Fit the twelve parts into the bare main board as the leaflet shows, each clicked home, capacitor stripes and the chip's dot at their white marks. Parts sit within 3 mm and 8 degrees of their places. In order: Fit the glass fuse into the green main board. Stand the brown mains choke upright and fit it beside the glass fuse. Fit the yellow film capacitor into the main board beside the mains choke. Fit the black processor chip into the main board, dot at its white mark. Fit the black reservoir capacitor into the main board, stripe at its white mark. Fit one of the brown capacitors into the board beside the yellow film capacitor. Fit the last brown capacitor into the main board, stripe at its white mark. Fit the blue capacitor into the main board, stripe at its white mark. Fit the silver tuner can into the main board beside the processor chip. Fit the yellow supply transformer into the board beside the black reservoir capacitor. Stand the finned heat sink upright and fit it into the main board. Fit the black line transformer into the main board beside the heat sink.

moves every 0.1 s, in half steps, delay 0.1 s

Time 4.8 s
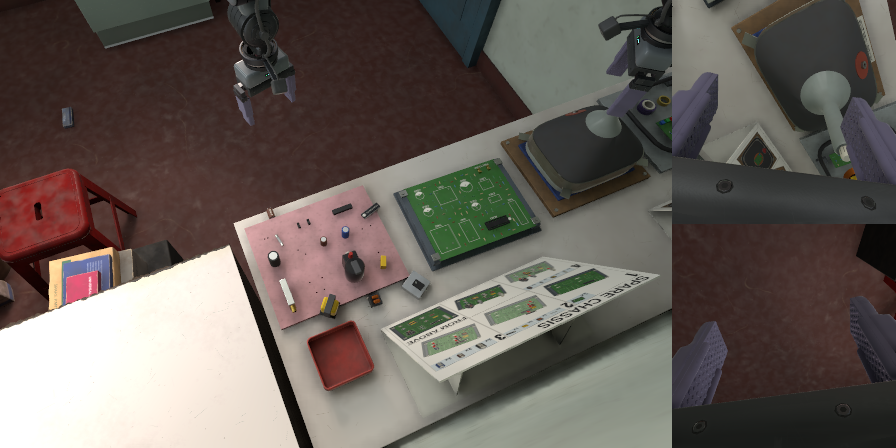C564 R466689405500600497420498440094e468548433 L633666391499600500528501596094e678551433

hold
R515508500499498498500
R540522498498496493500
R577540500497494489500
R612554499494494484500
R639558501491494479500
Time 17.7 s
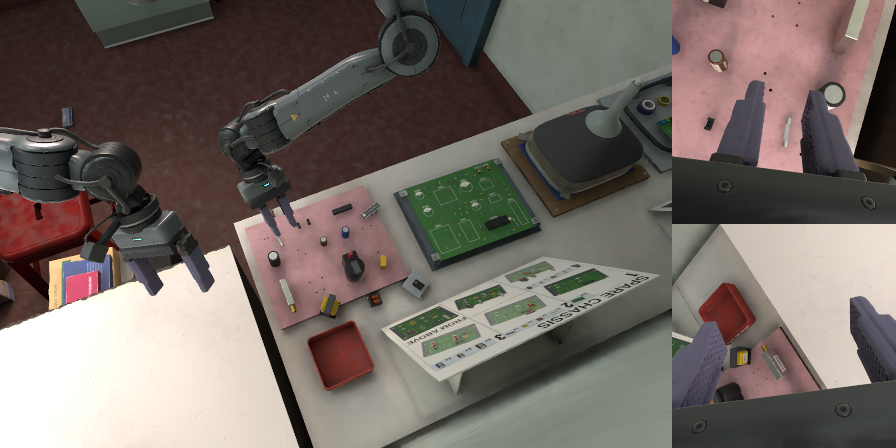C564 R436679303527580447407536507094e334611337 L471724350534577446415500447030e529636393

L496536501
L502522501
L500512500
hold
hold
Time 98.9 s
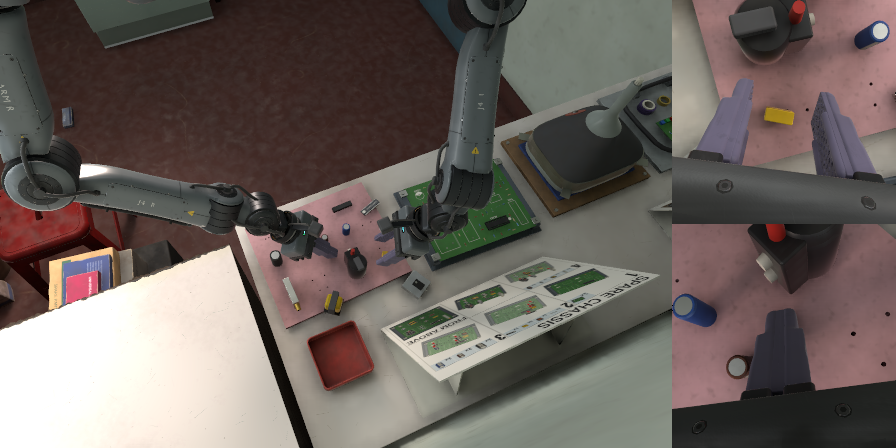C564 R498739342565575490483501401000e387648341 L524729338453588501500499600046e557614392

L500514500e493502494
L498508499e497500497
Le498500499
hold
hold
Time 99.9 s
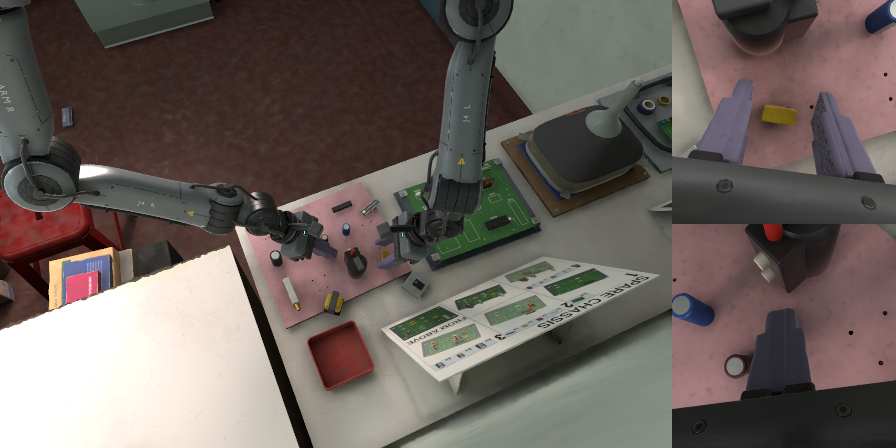C564 R498739341565576489483501401000e387648340 L525737339453588501502500600046e552616389

L500512500
hold
hold
L498502499499500502460
L498502499499500502460
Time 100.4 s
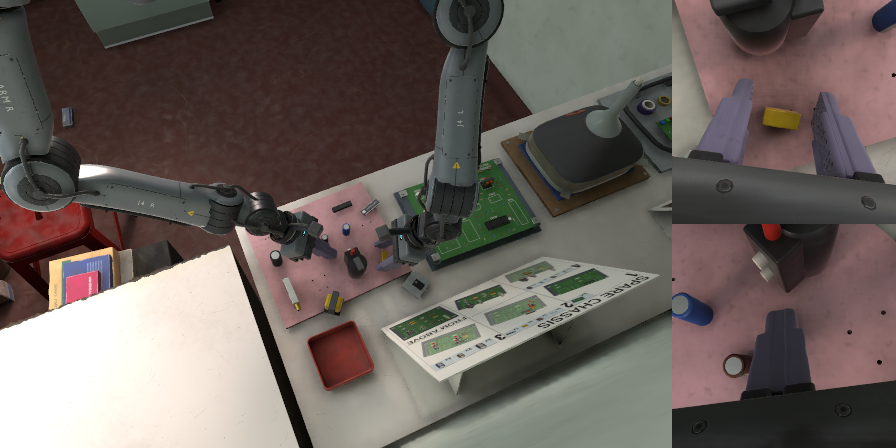C564 R498739341565576489483501402000e387648341 L525739339453588501502500600046e550618388

L498500499500500500460
hold
L501500498
L501500498500500500468
hold
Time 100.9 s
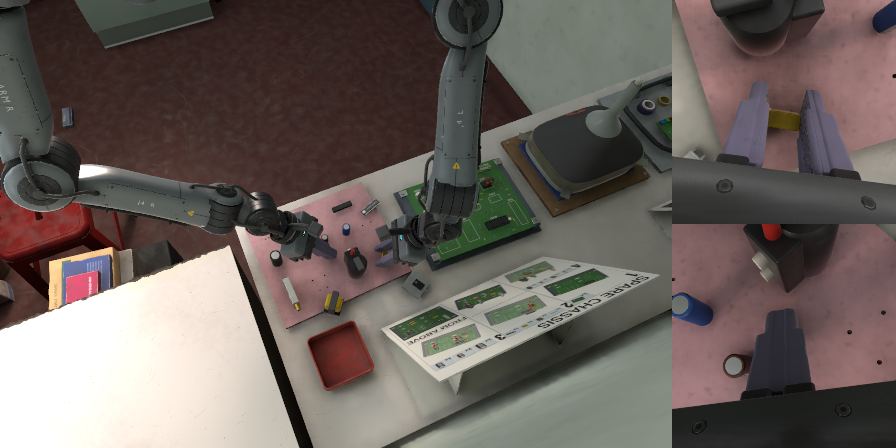C564 R498739341564576489483501402000e387648341 L524739339453588501502500600026e549618388

hold
hold
hold
hold
hold
R496518493 L500498500
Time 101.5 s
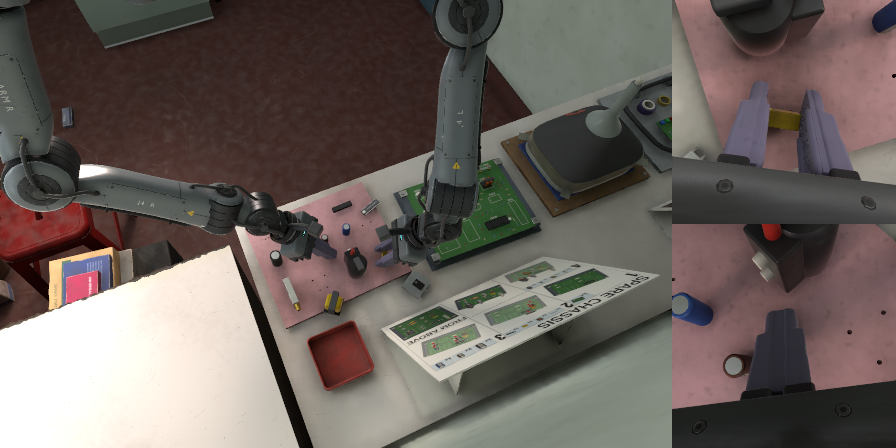C564 R498739341564576489483501402000e387648341 L525739339453588501502500600025e549618388

R496524493 L500494500
hold
hold
hold
L499498502487500501500
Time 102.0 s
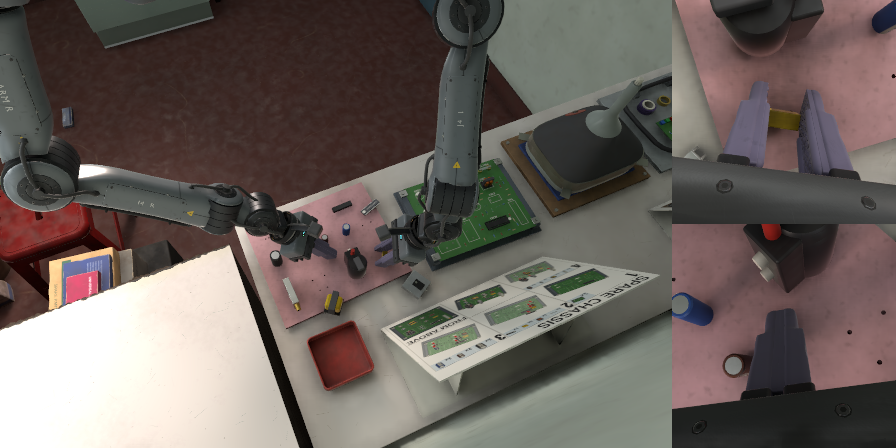C564 R498739341565575489483501402000e387648341 L524738339453588501502500600025e550618388

L501502502475500501500
L501500504469500500500e551492547
L500500506466500501500
L500500506466500501500
L500500506468500502500
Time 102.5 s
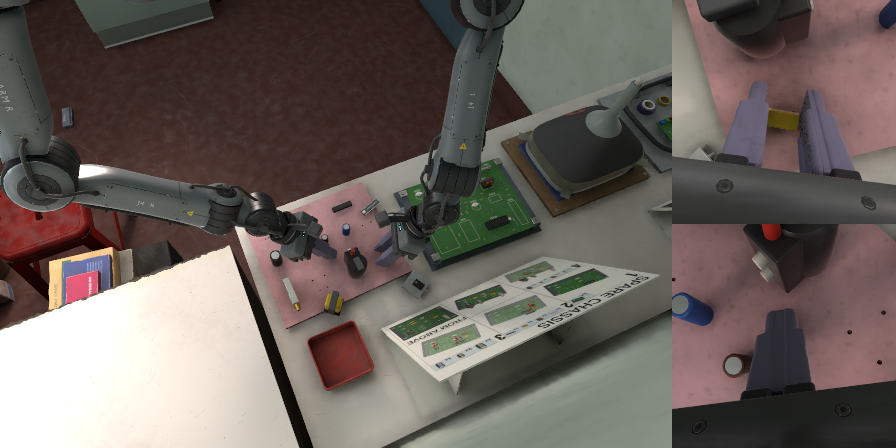C564 R498739341565575489483501402000e387648341 L524738339453586484503520598027e559616397

L500500506479500501500
L500502506494500500500
L501502504510500501500
L501502502523500500500
L501504502527500499500
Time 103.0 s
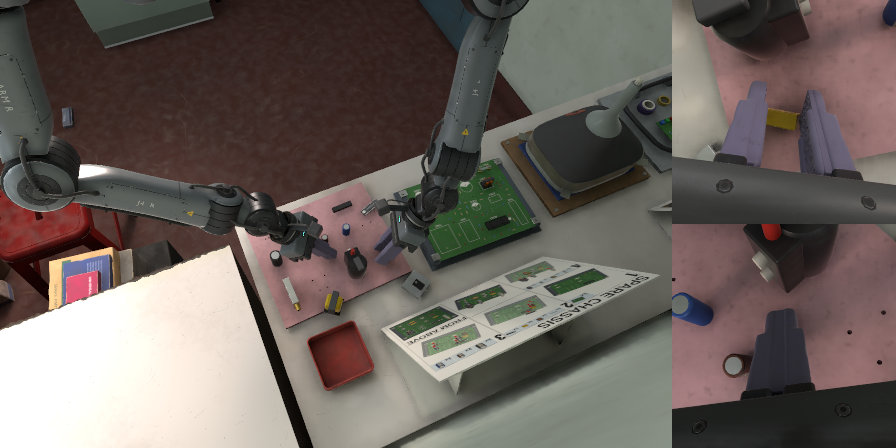C564 R498739341565575489483501402000e387648341 L524737339452584475502530595027e563616401

L500504500527500499500
L500504500528500497500
L501504498530500498500
L501502498529498500500
L501504498529498500500
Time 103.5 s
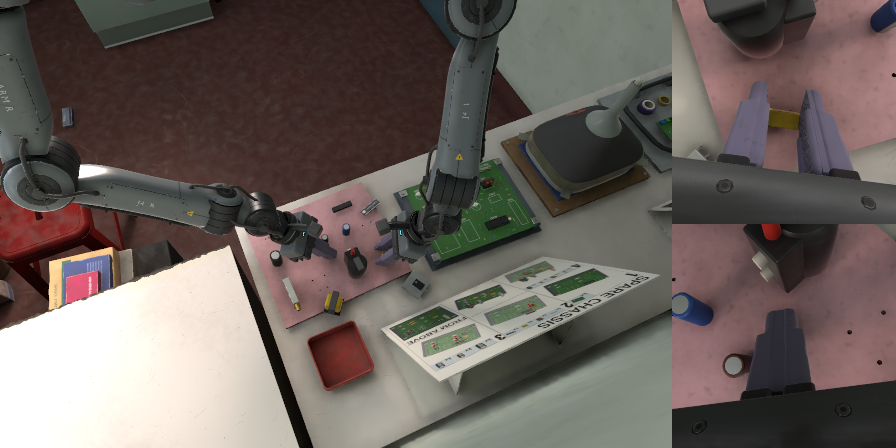C564 R498739341565575489483501402000e387648341 L524737339453588499503503600025e553615389

L502504499530500498500
L501504496528500497500
L500502494515500498500
L501502496
L502504501490498499500e545482508
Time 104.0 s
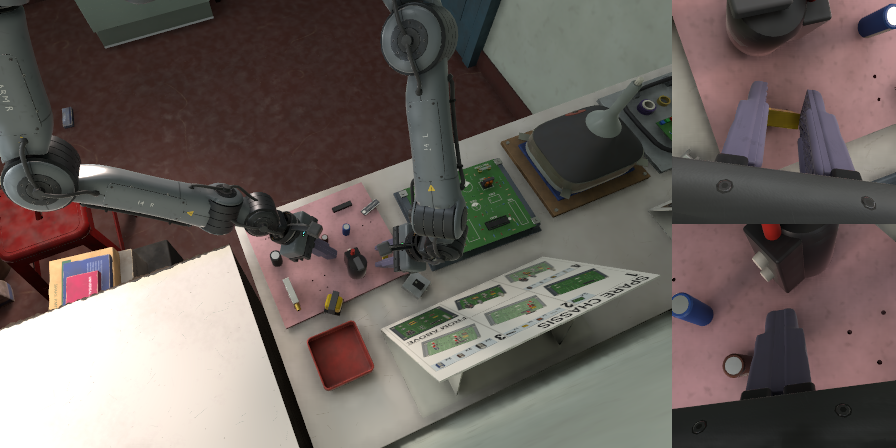C564 R498739341565575489483501402000e387648341 L525737339453586519503480598026e531622380

L502504501480498499500
L499502502473500499500
L499500502475500499500
L500496500485500500500
L500494500494500500500
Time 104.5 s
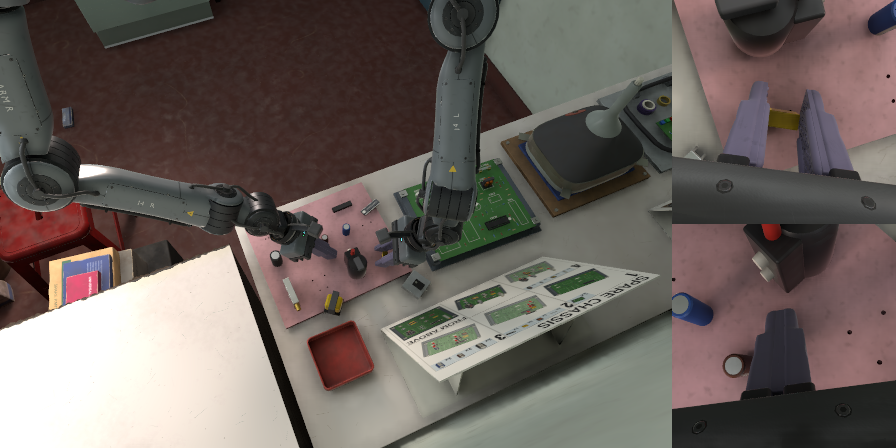C564 R498739341565575489483501402000e387648341 L525738339453588503502498600025e549616386

hold
hold
hold
hold
hold
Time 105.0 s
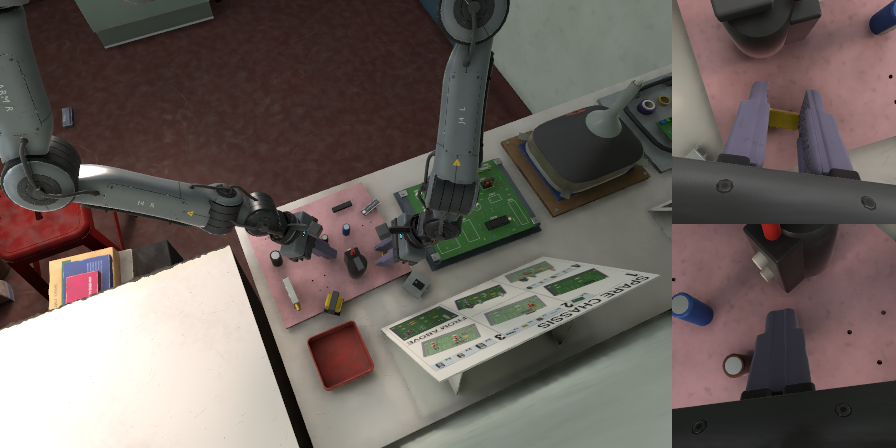C564 R498739341565575489483501402000e387648341 L524737339453588501502501600025e551615388

L501500502491500502500
L501502502481500501500
L501502504477500500500
L501500504477500500500
L501500504477500502500
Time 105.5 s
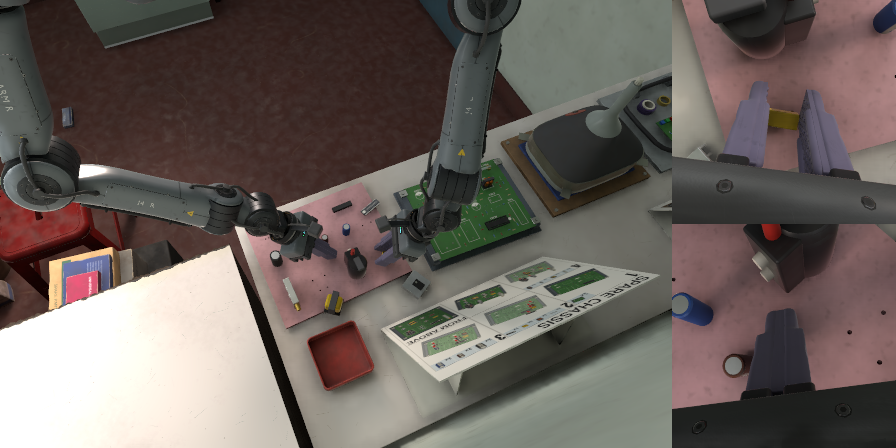C564 R498739341565575489483501402000e387648341 L524737339453588491502511599026e557615393

L501500504475498501500
L500500506475500499500
L500500506477500500500
L500500506487500501500
L501502504
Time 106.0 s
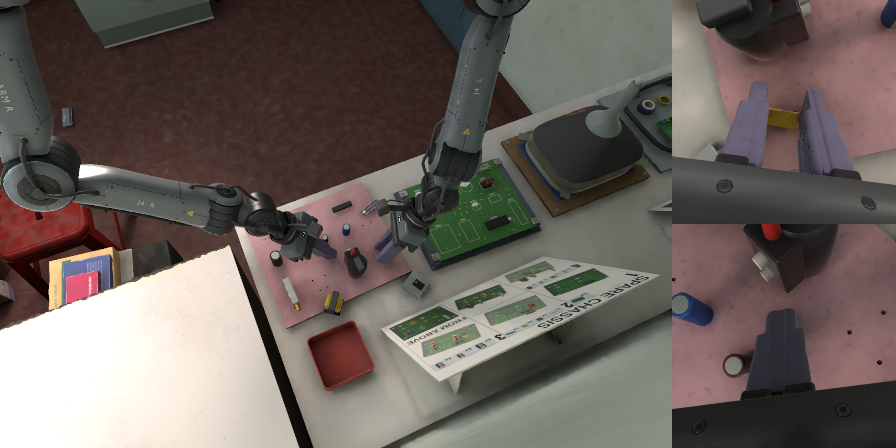C564 R498739341565575489483501402000e387648341 L524736339452584472502532595026e564616403

L501502502510500501500
L502508492518500501500
L498510483521498499500
R499500496500500500500 L496500501499500502500
hold
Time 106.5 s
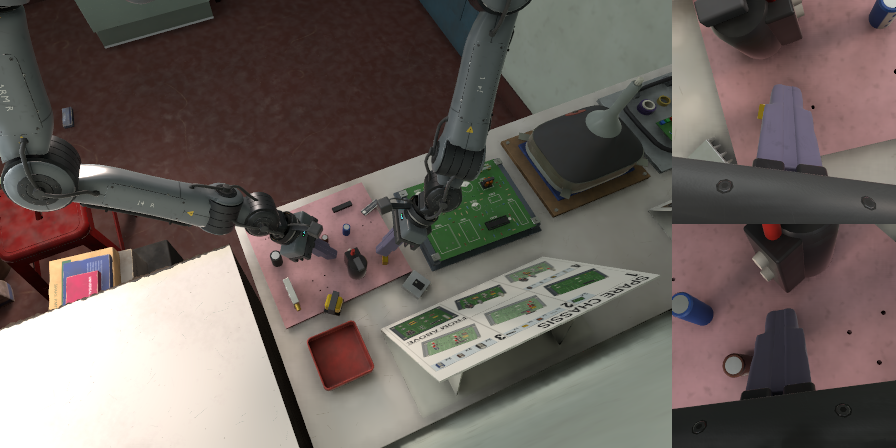C564 R498739341565575489483501402000e387648341 L525735341452585477503528596000e564614402

L496502501500500500500
hold
hold
R500500500
L502500499500500500540
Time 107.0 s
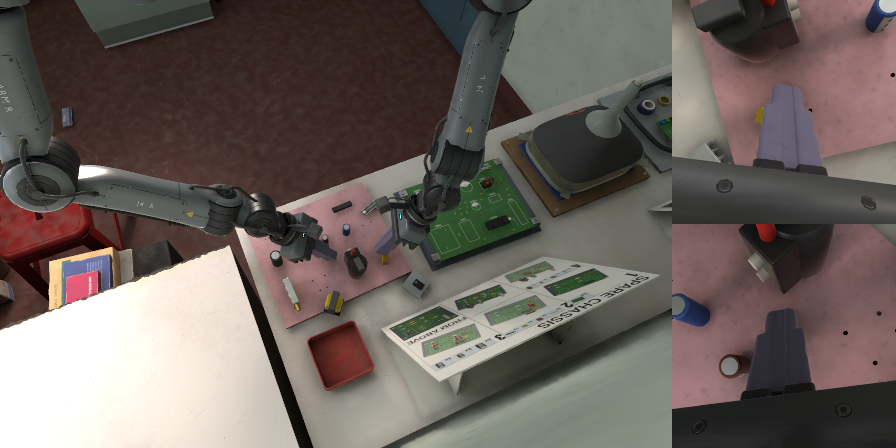C564 R498739340565575489482501402000e387648340 L524735341451584478503527596000e565614402

L502494499500500500540
L500486500500500500540
L500486500509500498540
L502490499519500497540
L502492494525500499540
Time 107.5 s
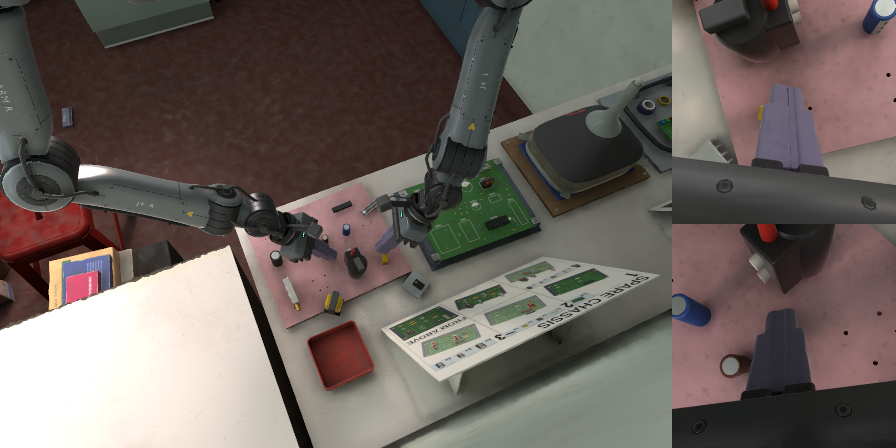C564 R498739340565575489483501402000e387647340 L525732341452585480503525597006e565612401

L502492494525500499530
L501492498525500499500
L501492498523500500500
L501496498513500499500
L500500500504500499500
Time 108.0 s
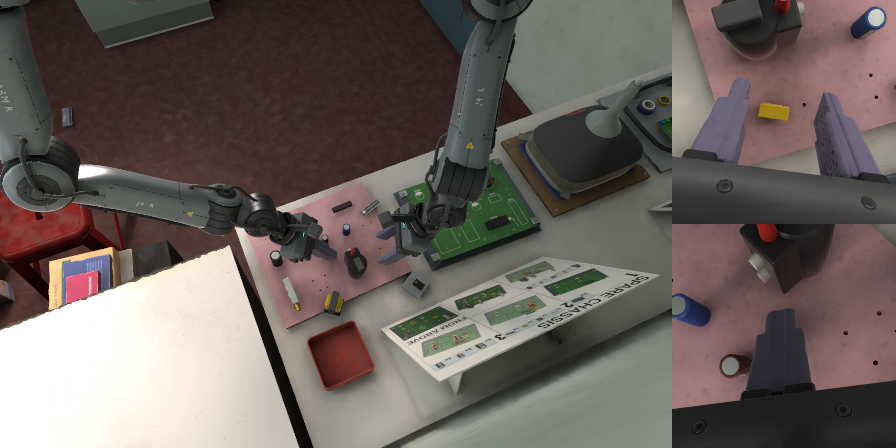C564 R498739340565575489482501402000e387648340 L525730340453588500503502600050e559609390

hold
hold
hold
L500478500500494500500
L501460498501486498497
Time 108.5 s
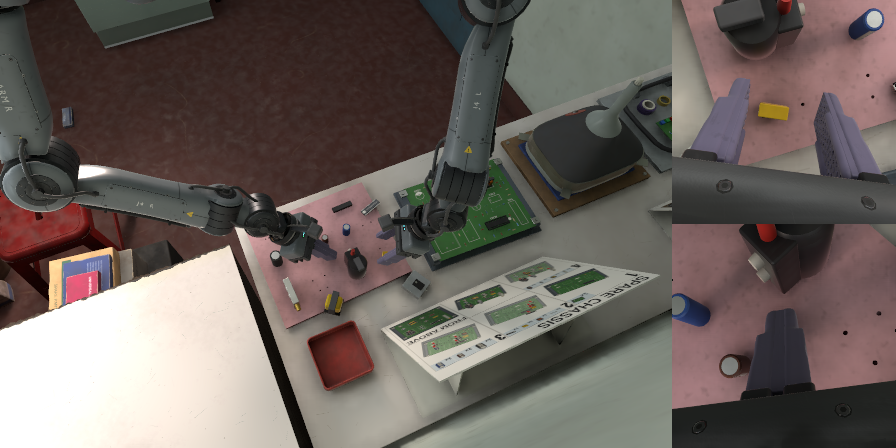C564 R498739340565575489482501402000e387648340 L525729340453588501502500600050e558609389

L504468495499470496500
L502486494502456494500
L499496496502450494500
L500500494502450494495
L504502495502450494500
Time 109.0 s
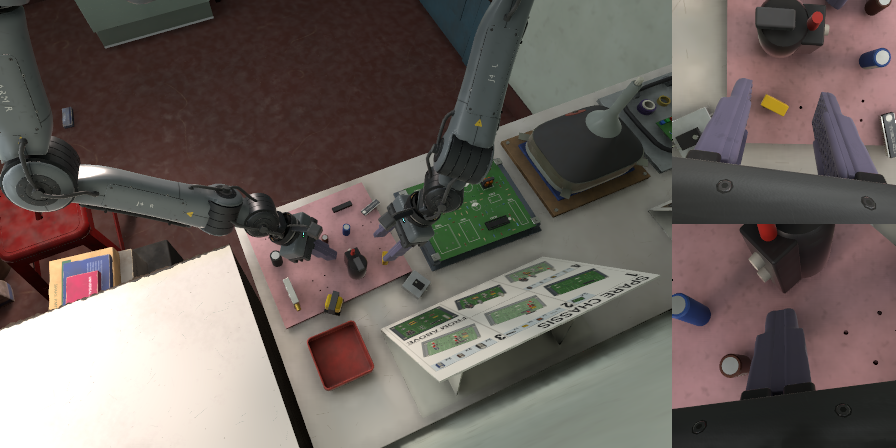C564 R498739340565575489483501402000e387648340 L525723339460591486467500594042e567606399

L504502495504450493500
L503502497504448493500
L504500495504448495496
L503500497505450495500
L503502497505450495500
